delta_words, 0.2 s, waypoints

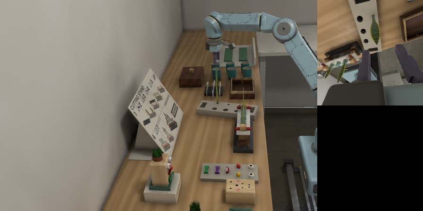R 209 680 1731, -1 100 0, 38 0 92, 42. Camera 959, -5 46 89, 99 11 0

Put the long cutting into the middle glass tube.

R left 1 down 12 near 1 cw 1
